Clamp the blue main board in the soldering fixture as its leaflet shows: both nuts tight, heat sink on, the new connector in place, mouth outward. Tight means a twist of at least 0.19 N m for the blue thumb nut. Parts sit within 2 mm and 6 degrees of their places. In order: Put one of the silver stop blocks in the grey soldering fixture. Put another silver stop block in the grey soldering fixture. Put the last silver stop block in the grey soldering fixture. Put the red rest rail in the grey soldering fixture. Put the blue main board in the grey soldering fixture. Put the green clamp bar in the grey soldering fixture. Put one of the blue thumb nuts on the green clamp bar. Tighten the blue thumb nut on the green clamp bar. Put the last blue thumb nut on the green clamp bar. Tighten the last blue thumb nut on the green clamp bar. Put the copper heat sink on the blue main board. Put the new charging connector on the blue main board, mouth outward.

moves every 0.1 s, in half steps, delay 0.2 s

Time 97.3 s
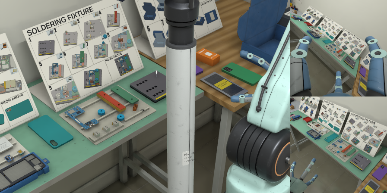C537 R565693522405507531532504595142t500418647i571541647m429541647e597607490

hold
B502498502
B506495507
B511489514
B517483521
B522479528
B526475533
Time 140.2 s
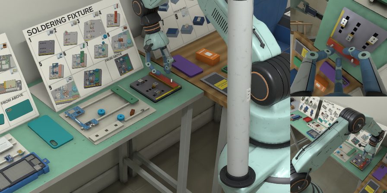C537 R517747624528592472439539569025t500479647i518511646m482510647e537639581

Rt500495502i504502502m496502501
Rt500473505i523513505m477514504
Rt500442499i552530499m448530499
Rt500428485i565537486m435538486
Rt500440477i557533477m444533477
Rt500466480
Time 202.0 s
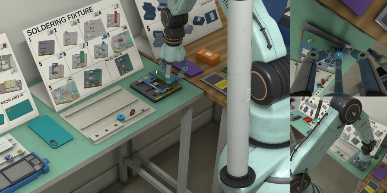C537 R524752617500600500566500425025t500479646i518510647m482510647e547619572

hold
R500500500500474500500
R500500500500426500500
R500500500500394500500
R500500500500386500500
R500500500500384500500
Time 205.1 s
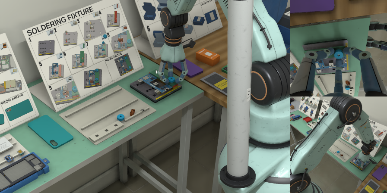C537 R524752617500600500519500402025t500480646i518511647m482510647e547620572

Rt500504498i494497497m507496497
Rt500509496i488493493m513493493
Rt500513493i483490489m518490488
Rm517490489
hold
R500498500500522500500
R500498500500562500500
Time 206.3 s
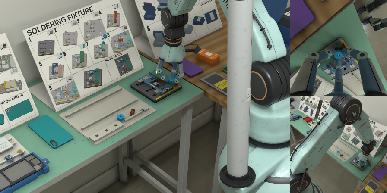C537 R524752617500600500446500416018t500483646i515508646m485509646e547620572

R500500500500600500500
R500498500500598500500
R500498500500598500500
R500500500500596500500i483492491m515490491
R500498500500596500500
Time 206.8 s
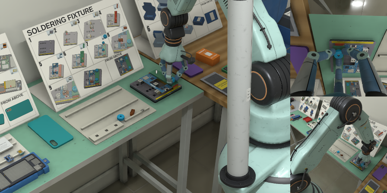C537 R524752617500600500400500503018t500482646i515508646m486509646e547620572

R500498500500586500500
R500500500500566500500
R500498500500552500500
R500498500500546500500
R500500500500546500500
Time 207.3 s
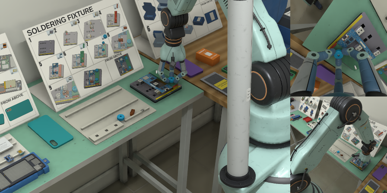C537 R524752617500600500421500561018t500482646i515508646m485508646e547620572

R500498500500544500500
R500498500500544500500
R500500500500546500500
R500498500500546500500
R498498500500546500500
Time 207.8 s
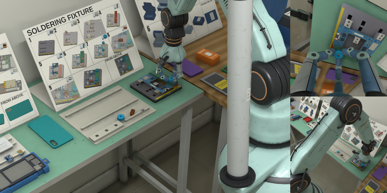C537 R524752617500600500454500589018t500482646i515508646m485508646e547620572

R498500500500544500500
R500498500500544500500
R500498500500538498500
R498500500500526498500
R498498500500518500500
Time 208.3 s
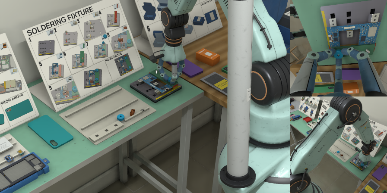C537 R524752617500600500494500600018t500482646i516508646m486509646e547620572

R500498500500514500500i483494491m514489491
R500500500500500500500
hold
hold
hold
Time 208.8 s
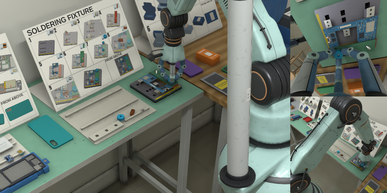C537 R524752617500600500501500600018t500482646i515508646m485509646e547620572

hold
R500500500500512500500
R500500500500522500500
R500500500500518500500
hold
hold
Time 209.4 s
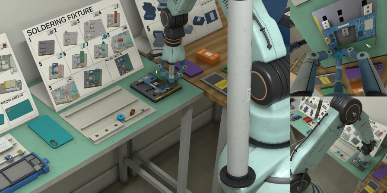C537 R524752617500600500512500599018t500482646i515508646m485509646e547620572

R500500500500512500500
R500500500500524500500
R500500500500518500500
Rm514488491
hold
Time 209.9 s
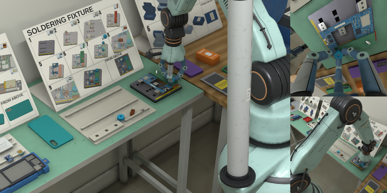C537 R524752617500600500523500597018t500482646i515508646m485509646e547620572

hold
R500500500500512500500
R500500500500524500500
hold
R498500500500506500500
Rt500513493i482495490m513487491
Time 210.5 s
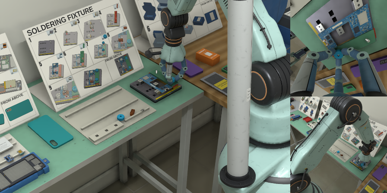C537 R524752617500600500533500595018t500482646i516508646m485509646e547620572

hold
R500500500500502500500
R500498500500510500500
R500498500500516500500
R500500500500512500500
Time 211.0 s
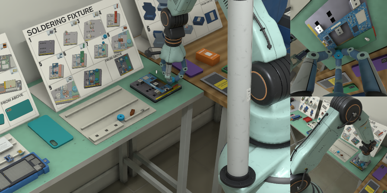C537 R524752617500600500535500594018t500483646i515508645m485509646e547620572

hold
hold
R500498500500508500500
R500498500500514500500
hold
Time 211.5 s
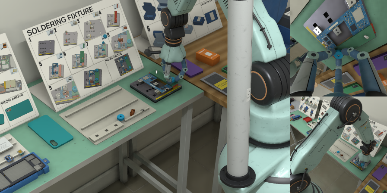C537 R524752617500600500541500591018t500483646i515508645m485509646e547620572

hold
hold
hold
R500500500500504500500t500517491i478492487m518484487
R500500500500508500500i477491487m519484486
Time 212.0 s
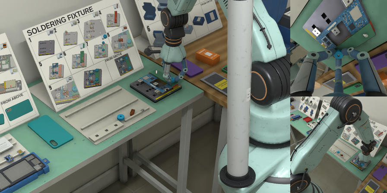C537 R524752617500600499546500589018t500483646i515508645m485509646e547620572

R500498500500512500500t500518491i476491486m520483486
R500498500500514500500
R500498500500510500500
hold
hold
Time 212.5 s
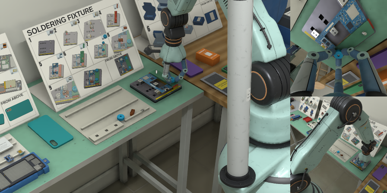C537 R524752617500600499553500585018t500483646i515508645m485508646e547620572

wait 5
R500498500500504500500
R500498500500506500500
R500498500500510500500
R500498500500512500500
hold
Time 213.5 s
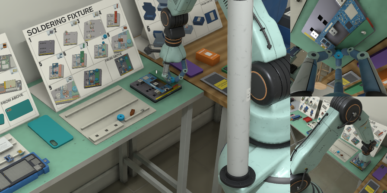C537 R524752617500600499556500583018t500483646i515508645m485509646e547620572

R500498500500504500500
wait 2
Rt500509496i487496494m510491494
Rt500501500i499500500m501500500
Rt500498500i502501500m498501500
Rt500497500m498501500
Rt500498499i501501499
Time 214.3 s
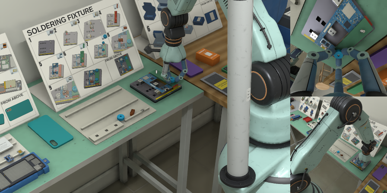C537 R524752617500600499559501581020t500482646i517508646m485510647e547620572

hold
R500498500t500501500
Rt500501500
R500494500
R500490500
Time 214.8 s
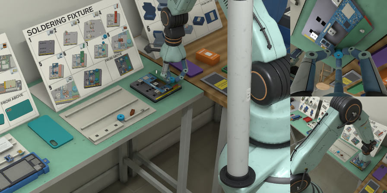C537 R524752617500600499560501580024t500480646i518509645m483510646e548619572

R500484500
R500482500m499500500
R500486500t500499501i501501501m498501500
Rt500498501
Ri501502501
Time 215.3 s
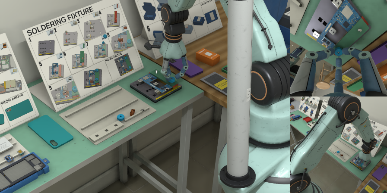C537 R524748617500600500560500580024t500480646i518509645m482511646e549617570

Rm499500500
Rt500499500
hold
hold
R500502500
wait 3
R500508500
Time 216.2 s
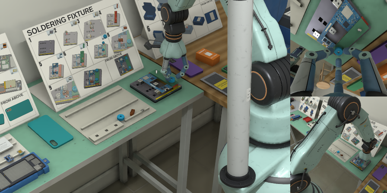C537 R524748617500600499560501580028t500478647i519511646m481511646e548617570

R500518500
R500520500
R498516500
hold
R500502500
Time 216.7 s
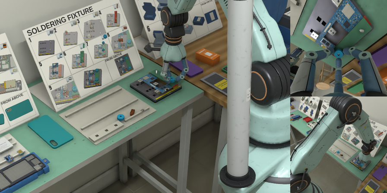C537 R523752617500600499560501580028t500478647i519511646m481511646e547620572

Rt500505500i497498500m504498500
hold
Rt500505500i496498500m504498500
Rt500500499i496498500m500499500
Rt500502499i499499499m502499499
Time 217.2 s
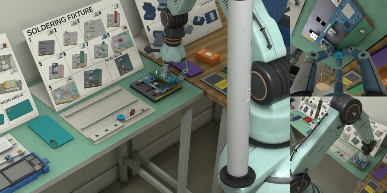C537 R523752617500600499560501580022t500481647i516510647m483510647e547620572

Rt500510496i490494495m512493494
Rt500516493i483490490m520489489
Rt500516493i482490490m519489489
R500500500
R500500500500502500500i482490490
R500500500500512500500t500515492i481490488m519487488
R500500500500522500500t500517491i479488486m521486486
R500500500500526500500t500519489i476488484m523484484
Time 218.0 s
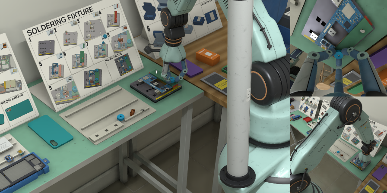C537 R523752617500600499564501577018t500483646i516508646m485510646e547620572

R500500500500528500500t500520489i475488484m524483483
R500498500500524500500m523481483
R500498500500518500500i474490484
R500498500500512500500
Ri473493484m521479483
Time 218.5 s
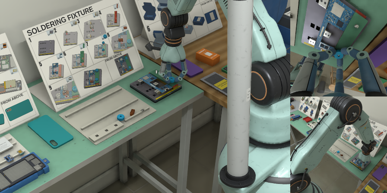C537 R523752617500600499578501562018t500484646i516505645m487512646e547620572

hold
Ri472494484m521478483
hold
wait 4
R500498500500514500500m521479482
R500498500500526500500
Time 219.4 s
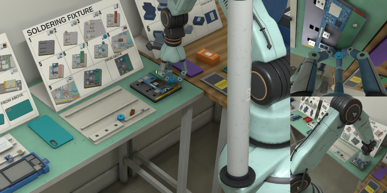C537 R523752617500600499579501561018t500483646i515508645m486510646e547620572

R500498500500520500500
Ri472493484m521479483
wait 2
Rt500510495i486495493m512490493
Rt500501500i500499500m501500500
Rt500498500i502501500m498501500
R500498500t500497500i502502500m497501500
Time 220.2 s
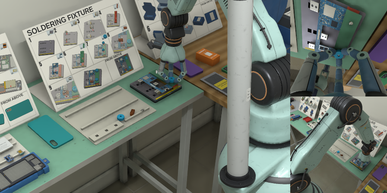C537 R523752617500600499586501551018t500483646i516507646m486510646e547620572

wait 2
Rt500499500m499500500
Rt500498500i500501500m498500500
Ri501502500m498499500
R500498500
R500494500
R500490500
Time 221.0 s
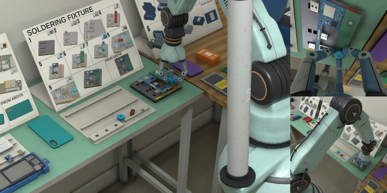C537 R523752617500600499586501550027t500478646i519510646m481511646e548619572

R500486500
R500482500
R500486500i500501500
R500494500
hold
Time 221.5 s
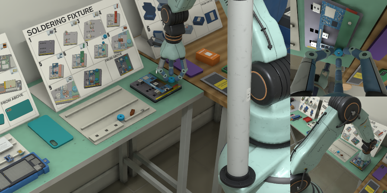C537 R523748617500600499586501551028t500478646i519511646m481511646e549617570

hold
hold
hold
R500502500
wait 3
R485494483500472500500
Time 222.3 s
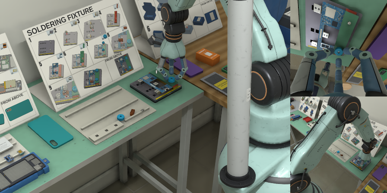C537 R523748617500600499586501550028t500478646i519512646m481511646e548617570

R468488466500440500500
R459490456502418500500
R455494455500404500500
R455498453500396500500
R455500453500394500500
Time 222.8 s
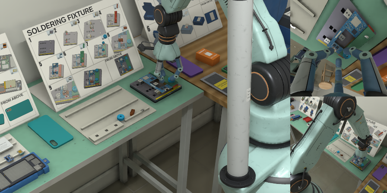C537 R515746608500600500544500590028t500478646i519512646m481511646e545615565

R455500453498396500500
R455500453498398500500
R455500453498394500500
R457500454498396500500
R455500455498396502500
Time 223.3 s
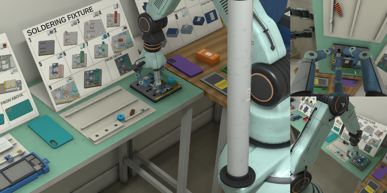C537 R503746595501600500448500585028t500478646i519512646m481511646e539614558

R455500455498398502500t500499500m499501500
R455500453500394500500
R455500453500396500500
R455502453498394500500
R455504453498394500500
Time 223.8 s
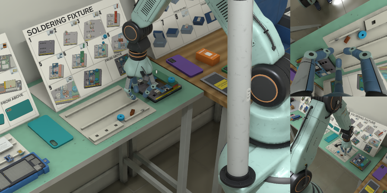C537 R491746582501600501400501502029t500477646i519512646m480512646e533614552

R457510454498394502500
R459516456498400502500
R468526468500426500500
R479532477500450500500
R489522489500476500500
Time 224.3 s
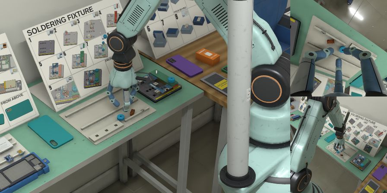C537 R480750571500600500437501422029t500477646i519512646m480512646e526618548

hold
R500500500500500502500
hold
hold
R500514502
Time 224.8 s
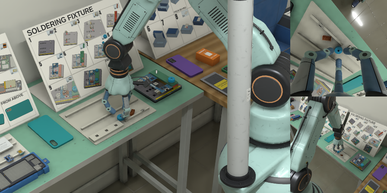C537 R478753569500600501446500416029t500477646i519512646m480512646e524619548

R502526502
R502526502
R500520500
R500512500
hold
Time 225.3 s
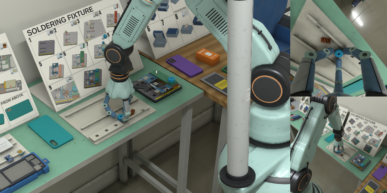C537 R478758569500600500446500416029t500477646i519512646m480512646e521623549

hold
Rt500504500i497498500m504497500
hold
Rt500504500
Rt500504500i497498500m504498500
Rt500504500i497498500m504498500
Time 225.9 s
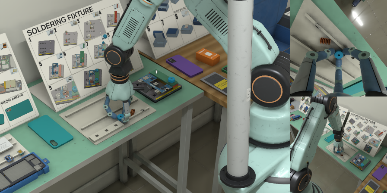C537 R478758569500600500446500416023t500481646i517510646m483510647e521623549

Rt500499500i501500500m501500500
Rt500503498i496497498m505497497
Rt500506497i492495496m509495495
Rt500509496i489493494m511493494
Rm510494495
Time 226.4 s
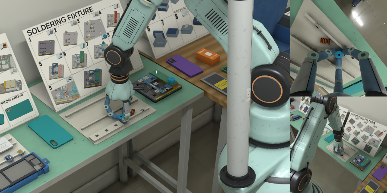C537 R478758569500600500446500416020t500482646i517510646m485509646e521623549

Ri490494495
Rt500507497
Rt500505498i494496497m506496497
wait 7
R500486500
R500470504500498500500
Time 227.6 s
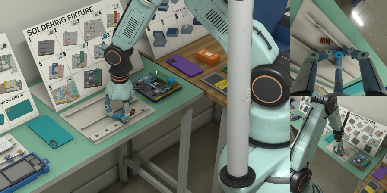C537 R478758569500600500446500416020t500482646i516510646m485509646e521623549

R509450517500488500500
R520438539498478500500
R534450568498470500500
R545472591500464500500i493496497m508495496
R550490601500462498500t500507497i491495496m509494495
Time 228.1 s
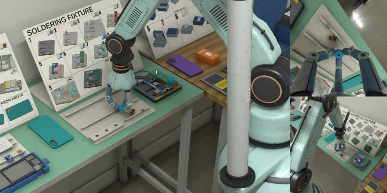C537 R483746578499600500459500409020t500482646i516509646m485509646e530616550

R552498601500462498500i490494496m510494495
R554500601502462500500
R552500601502462502500
R552500601502460500500t500508497
R550502601502460500500
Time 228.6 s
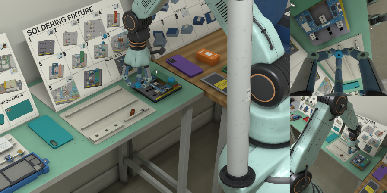C537 R496744603499600500490500400019t500482646i516509646m485509646e537618563

R548504593502464500500
R543506580502470500500
R532512562502480500500
R520516541500490500500t500506497i492496496m507495496
R511512519i493496497m506495497
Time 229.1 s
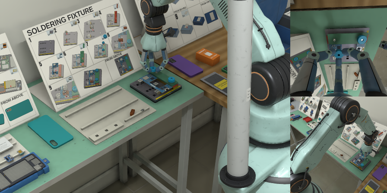C537 R508745628499600500523500403019t500483646i516509646m485509646e543625574

Rt500505498i494497497
R500500500502500500500m506496497
hold
hold
R498502498
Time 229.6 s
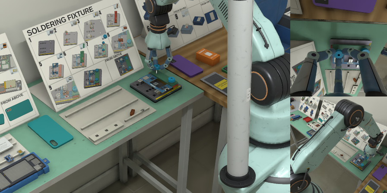C537 R510747632499600500526500403020t500482646i516509646m485508646e543627576

R498504498500500498500
R498504498
R498504500
hold
R500504500
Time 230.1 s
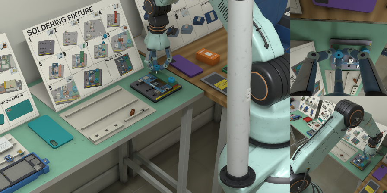C537 R510748632500600500526500403020t500482646i516509646m485508646e542628576

hold
R500504500498500500500
R500504500
R500506500
R500506500
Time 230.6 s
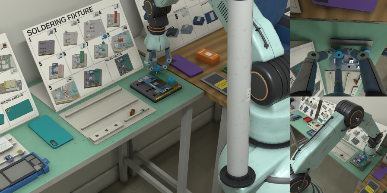C537 R510749632500600499526499403020t500482646i516509646m485508646e542629577

R500506500
R500506500
R500504500
R500502500i494495497
hold
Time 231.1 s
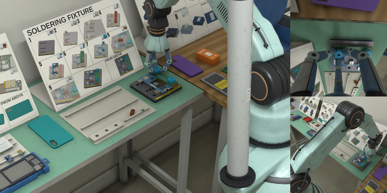C537 R510751632500600499526499403020t500482646i516510646m485509646e542629577

hold
R500502500500548500500t500507497i492495496m508495497
R500502502500598500500i491494495m509495496
R500502502500614500500t500508496i490495495m509494496
R500502502502618500500m508493495
R500502500500616500500i489495495
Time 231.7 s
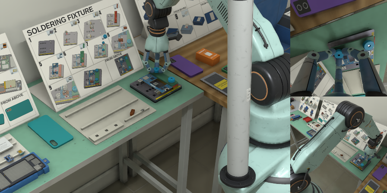C537 R510751632499600499468499405019t500483646i517509646m486509646e542629577

R500502500500618500500
R500502502500614500500
R500502502500618500500
R500502500500618500500
R500502500500616500500
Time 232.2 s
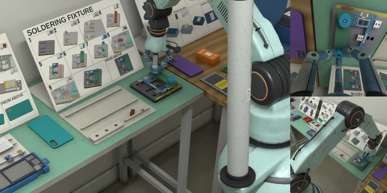C537 R510751632499600501401499486019t500483646i517509646m486509646e542629577

R500502500500616500500
R500502500500618500500
R500502500500618500500
R500502500500614500500
R500502500500618500500
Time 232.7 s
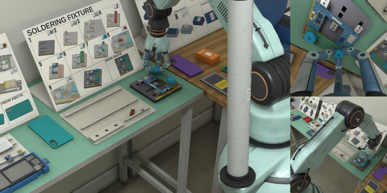C537 R510751632500600501443499582019t500482646i516509646m485508646e542629577

R500502500500616500500
R500502500500616500500
R500502500500616500500
R500502500500616500500
R500502500500616500500i489496495m507493496
